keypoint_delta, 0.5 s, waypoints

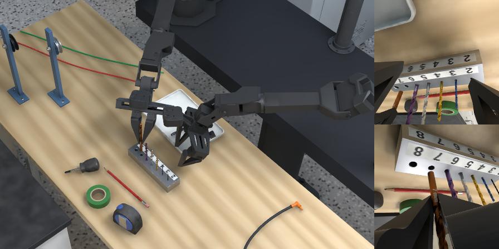R -80 1304 1025, -11 76 -64, 98 -1 -18, 6. L 21 1317 992, -48 87 -9, 13 -3 -99, 66. Camera 1383, 3 77 64, 100 -3 0

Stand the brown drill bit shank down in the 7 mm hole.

R500510496505503502495502503 L500500500500500500500500500
